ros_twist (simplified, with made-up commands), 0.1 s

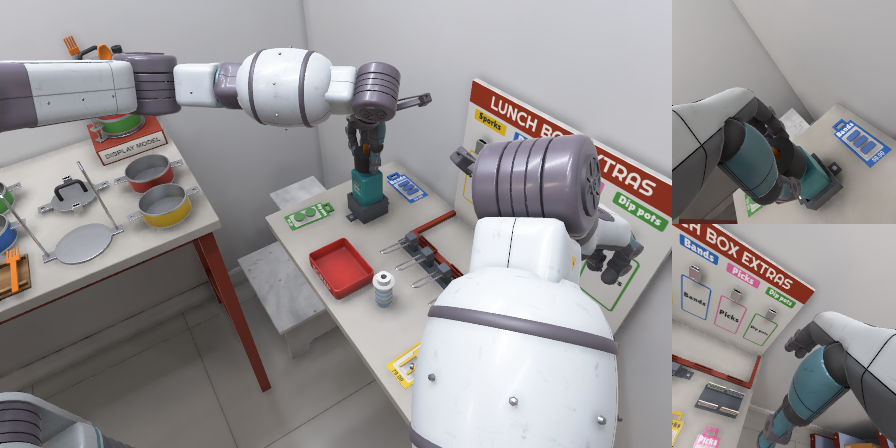R 714 -131 1100, 0 0 -100, 100 0 0, 119, tips 21 -14 152, 30 130 154, 6 130 155. L 702 417 950, 0 0 -100, -8 -100 0, 56, tips 21 -19 153, 30 -96 155, 5 -94 154. Base. Camera 348 -366 1576, 23 68 -70, 92 -38 -7

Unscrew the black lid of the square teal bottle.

right_twist: {linear: {x: 0.000, y: 0.000, z: 0.000}, angular: {x: 0.00, y: 0.00, z: 0.00}}
right_gripper: {position: 0.119}
right_thumb: {thumb_x: 0.000, thumb_y: 0.000, thumb_z: 0.000}
right_index: {index_x: 0.000, index_y: 0.000, index_z: 0.000}
right_middle: {middle_x: 0.000, middle_y: 0.000, middle_z: 0.000}
left_twist: {linear: {x: -0.004, y: -0.009, z: -0.002}, angular: {x: 0.03, y: 0.03, z: -2.06}}
left_gripper: {position: 0.065}
left_thumb: {thumb_x: -0.002, thumb_y: -0.011, thumb_z: 0.000}
left_index: {index_x: 0.000, index_y: 0.000, index_z: 0.000}
left_middle: {middle_x: 0.000, middle_y: 0.000, middle_z: 0.000}
cmd_vel: {linear: {x: 0.000, y: 0.000}, angular: {z: 0.00}}
